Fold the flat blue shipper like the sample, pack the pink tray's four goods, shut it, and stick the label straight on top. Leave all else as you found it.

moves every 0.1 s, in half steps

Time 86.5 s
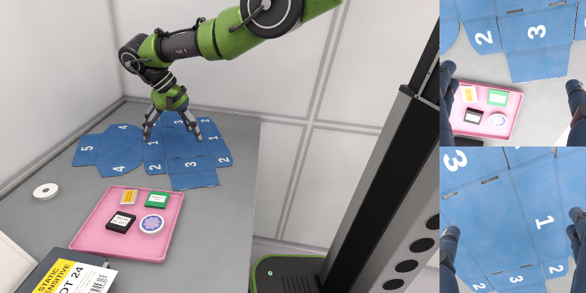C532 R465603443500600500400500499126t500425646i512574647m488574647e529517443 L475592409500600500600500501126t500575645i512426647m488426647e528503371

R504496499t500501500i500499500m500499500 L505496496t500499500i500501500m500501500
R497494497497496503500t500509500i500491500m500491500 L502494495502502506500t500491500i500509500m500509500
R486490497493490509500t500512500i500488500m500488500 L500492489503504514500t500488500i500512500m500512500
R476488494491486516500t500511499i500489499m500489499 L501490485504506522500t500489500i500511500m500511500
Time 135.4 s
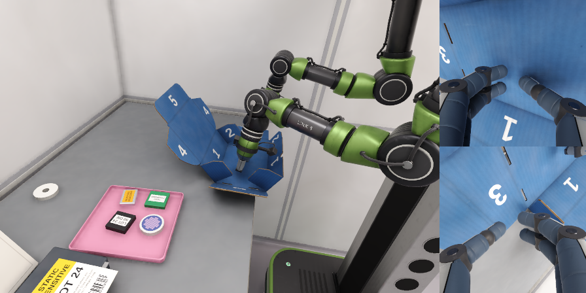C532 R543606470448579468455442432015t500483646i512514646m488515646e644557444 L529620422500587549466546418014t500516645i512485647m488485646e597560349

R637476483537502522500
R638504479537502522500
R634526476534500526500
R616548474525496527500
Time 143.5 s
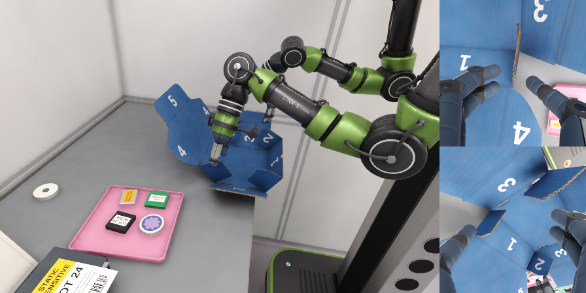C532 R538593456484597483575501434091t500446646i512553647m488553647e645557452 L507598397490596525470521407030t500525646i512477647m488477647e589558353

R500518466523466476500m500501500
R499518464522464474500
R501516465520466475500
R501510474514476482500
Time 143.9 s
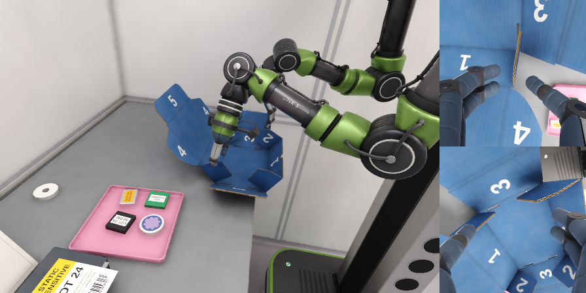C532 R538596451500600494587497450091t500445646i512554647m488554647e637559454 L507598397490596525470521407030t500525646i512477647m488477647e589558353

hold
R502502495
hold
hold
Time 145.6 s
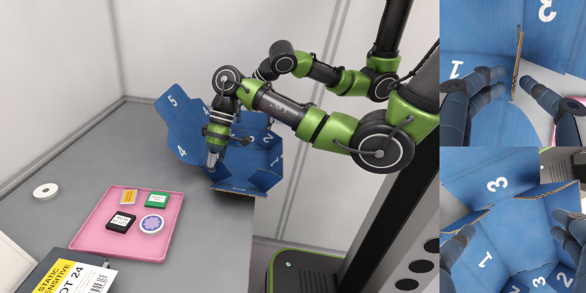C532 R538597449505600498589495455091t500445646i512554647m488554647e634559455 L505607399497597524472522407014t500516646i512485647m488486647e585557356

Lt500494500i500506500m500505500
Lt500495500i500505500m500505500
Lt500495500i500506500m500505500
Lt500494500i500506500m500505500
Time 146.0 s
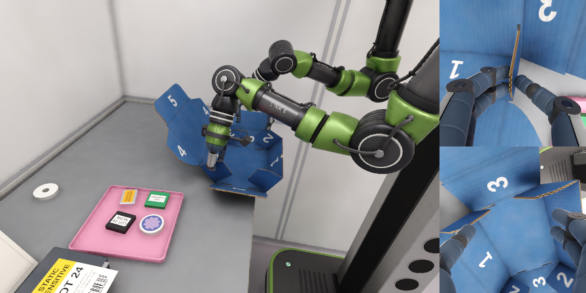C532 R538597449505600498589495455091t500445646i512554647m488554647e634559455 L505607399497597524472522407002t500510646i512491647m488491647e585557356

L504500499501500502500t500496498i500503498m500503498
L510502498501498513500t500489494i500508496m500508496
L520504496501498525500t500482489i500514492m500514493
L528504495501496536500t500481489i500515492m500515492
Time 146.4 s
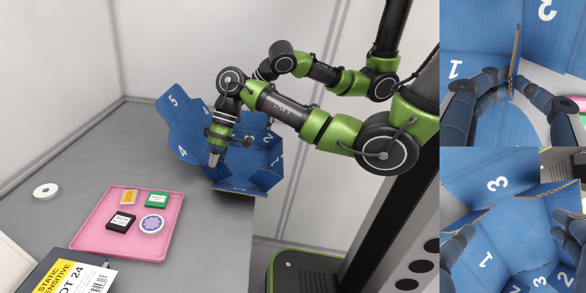C532 R537597449505600498589495455091t500445646i512554647m488554647e634559455 L506607399491597524471520406000t500508645i512493646m488493646e588558354

L532506494501496540500i500516493m500515493
L533506496501494540500
L533508496503494540500i500515493m500515493
L535512497500490534500
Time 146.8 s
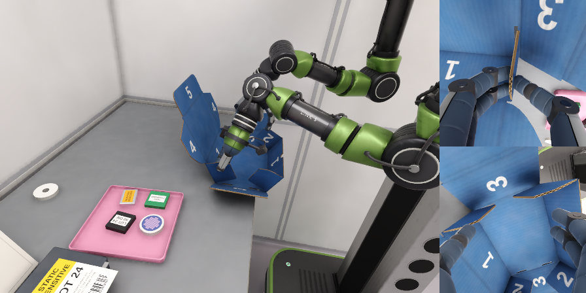C532 R538597449505600498589495455091t500445646i512554647m488554647e634559455 L511608398469592524470514406000t500507644i512493646m488493646e599560347

L538516498499488526500
L537522496498488516500
L535524495497492508500
L525522497
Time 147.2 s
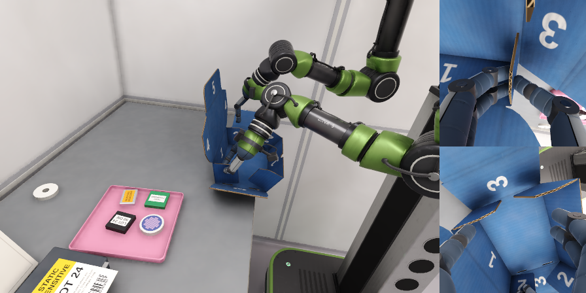C532 R538597449505600498589495455091t500445646i512554647m488554647e634559454 L516610398457588521474510404000t500507644i512493647m488493646e605560342

Li500517492
hold
hold
Lt500484492i500518491m500516493
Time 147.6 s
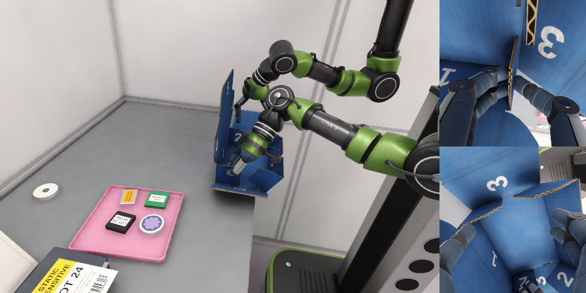C532 R538597449505600498589495455091t500445646i512554647m488554647e634559454 L517611398456588520475510404000t500506643i512492647m488493646e606560341

hold
hold
R502498499
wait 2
R496514501502498506500
R493530503504498509500
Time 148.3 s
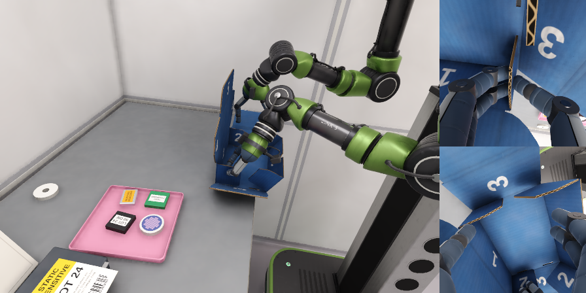C532 R537598449503600498589496455091t500445646i512554647m488554647e634559455 L517611398456588520475510404000t500506644i512492647m488493646e606560341

R489540504504498509500
R489538504
R493534503 Li500519490
R496528501 Lt500488495i500514493m500512495
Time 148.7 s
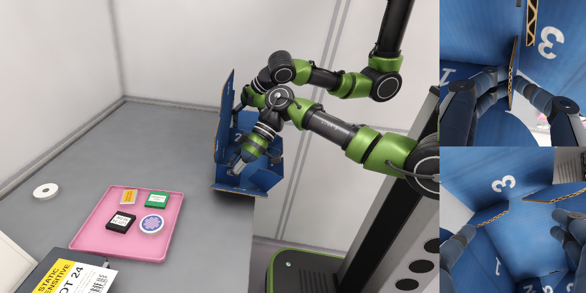C532 R535604450500600500590500456091t500446646i512554647m488554647e636559455 L517611398456588520475510404000t500506644i512492647m488493646e606560341

R500520500 Lt500496499i500505498m500504499
Lt500501500i500499500m500499500
Rt500498500 Lt500502500i500498500m500498500
Rt500497500 Lt500503500i500497500m500497500
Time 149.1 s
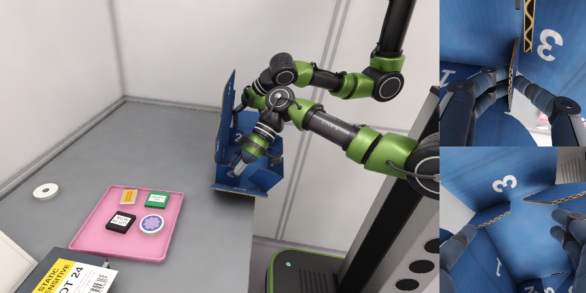C532 R536604450498600501589502455091t500446645i512554647m488554647e637559455 L518612398457588520475509404002t500509644i512490647m488491646e606560341

Lt500504500i500496500m500496500
Lt500511500i500490499m500490500
Lt500510501
Rt500502501
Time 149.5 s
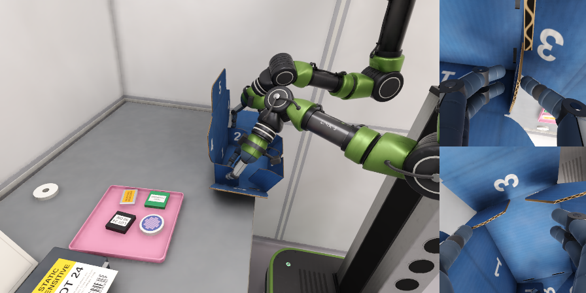C532 R535605450497600501590503456095t500441645i512554647m488554647e637559455 L518612398457588520475510404020t500519645i512482646m488482646e605560341

Rt500504501 Li500497500
L504496499t500505500i500496500m500495500
Rt500505502 L516488496t500505500i500496500
Rt500506502 L531478492501498502500
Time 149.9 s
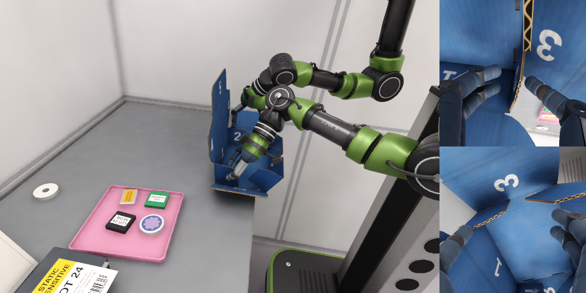C532 R535605450497600501590503456095t500442645i512554647m488554647e637559455 L518611397457588520475510404028t500523645i512478646m488478646e606560341

Rt500506502 L553478488503494501500m500498500
Rt500507502 L573482482505492502500
Rt500507501 L583486481507488502500
L586488479508488503500
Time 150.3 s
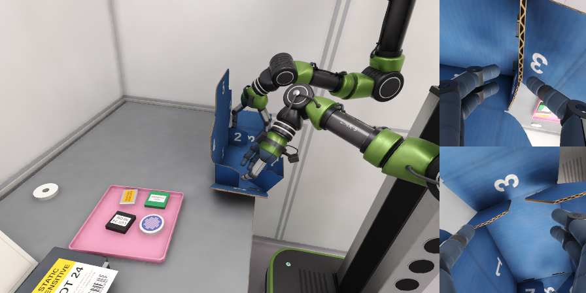C532 R535604450497600501590503456092t500445646i512554647m488554647e637559455 L530608395455587520480512403032t500525645i512476646m488476646e611559334

L586490477510488503500
L582490479509488501500
L558494484
L531496492
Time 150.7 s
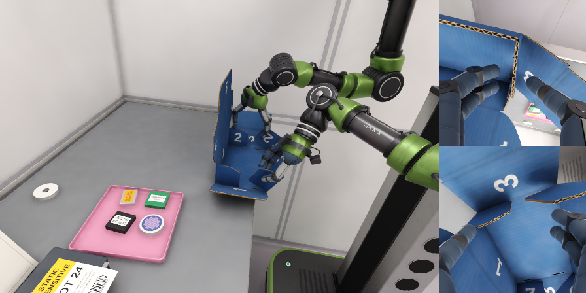C532 R535604450497600501589503455091t500446646i512554647m488554647e637559455 L542606392452585521485516402032t500525645i512476646m488476646e615557324

L512500498
Rt500503501 Lt500496500i500504500m500504500
L501500502500500500500m500505500
Lt500496500i500504500
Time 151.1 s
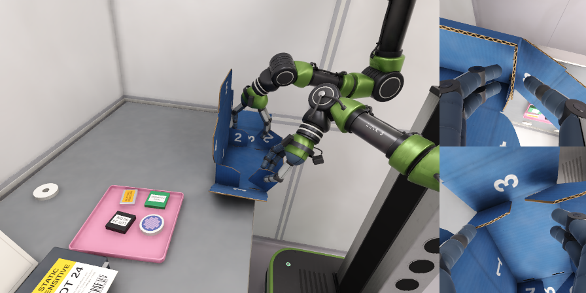C532 R535604450497600501589503455091t500446646i512554647m488554647e637559455 L543606392453585521486516402027t500522645i512479646m488479646e615557323

Lt500496500i500504500m500505500
Rt500502501 Lt500496500i500504500m500505500
Lt500496500i500504500m500505500
Lt500496500i500504500m500505500
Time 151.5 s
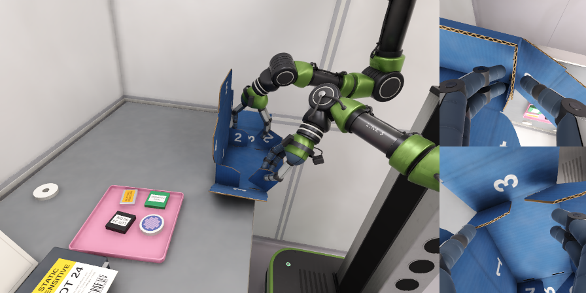C532 R535604450497600501589503455091t500446646i512554647m488554647e637559455 L543606392452585521486516402017t500518645i512483646m488484646e615557323

Lt500496500i500504500m500505500
Rt500502501 Lt500496500i500504500m500505500
Lt500496500i500504500m500505500
Lt500496500i500504500m500505500
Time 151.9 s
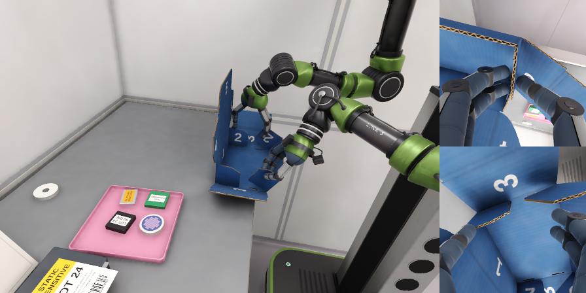C532 R535604450497600501589503455091t500446646i512554647m488554647e637559455 L543606392452585521486516402006t500512645i512488646m488491647e615557323

Rt500501501 Lt500496500i500504500m500505500
Lt500496500i500504500m500505500
Rt500501500 Lt500501500i500505500m500501500
Lt500501500i500505500
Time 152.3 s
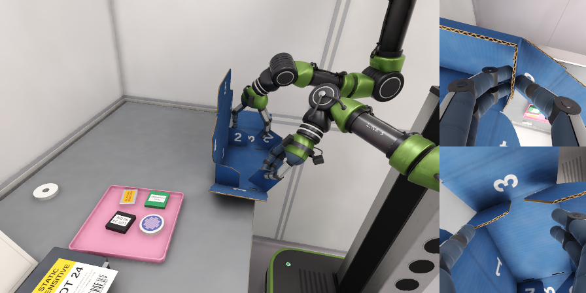C532 R535604450497600501589503455092t500445646i512554647m488554647e637559455 L543606392452585521486516402001t500511646i512493647m488493647e615557323

Lt500494498i500502499m500505498
Lt500485494i500507496m500511495
Lt500479489i500512493m500516492
Rt500502501 L496500501499500498500t500480489i500514493m500517492
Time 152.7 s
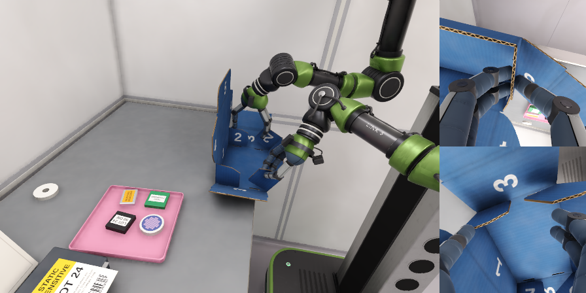C532 R535604450497600501590503456092t500444645i512554647m488554647e637559455 L543606392453585521486516402000t500508645i512494646m488494647e615557323

L486502503497502486500i500514493m500518491
L475504508493504471500
Rt500503501 L466506511491508461500
L465510514489512455500
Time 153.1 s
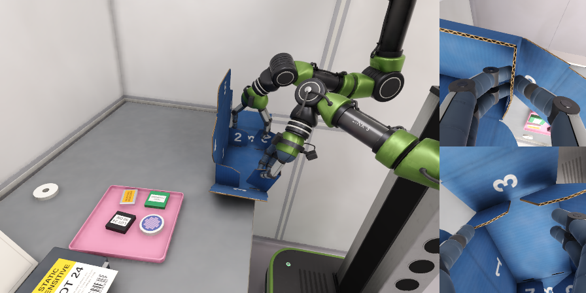C532 R535604450497600501590503455093t500444645i512554647m488554647e637559455 L540607392467592519485515402000t500508644i512494646m488494647e614558329

L463512515489514455500
L465516514489514455500
Rt500503501 L469520510492510462500
L477524507493506471500
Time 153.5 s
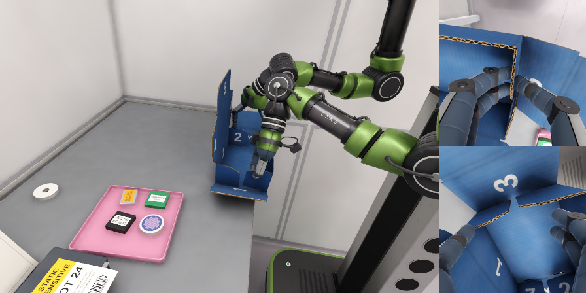C532 R535604450497600501590503456092t500445645i512554647m488554647e637559455 L535610394491598516482514403000t500508644i512494646m488494647e605560342

Rt500503501 L486520503495504483500
hold
hold
hold
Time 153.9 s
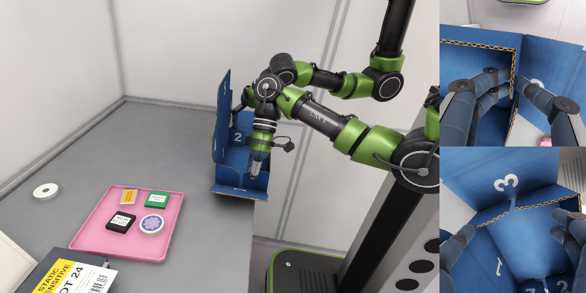C532 R535604450497600501590503456092t500445646i512554647m488554647e637559455 L533611395497599514481514403000t500508644i512494645m488494647e601560346

hold
R503508503493492483500
R503504507492484475500
R504506511493476477500
R506512510497472486500t500503501
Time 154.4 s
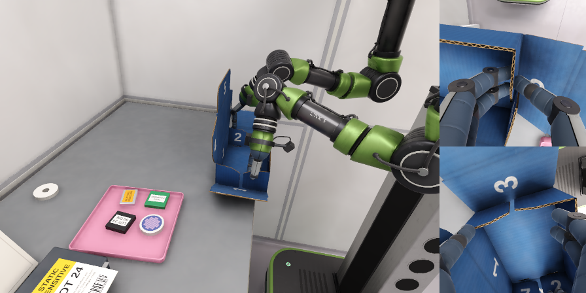C532 R535603451503600499592497461092t500445645i512554647m488554647e634559454 L533611395497599514481514403000t500508644i512494645m488494647e601560346

R509520507500478500500
R510528505501486508500 Lt500487494i500511495m500515493
Lt500495498i500504499m500505498
R508524499 Lt500501500i500499500m500499500
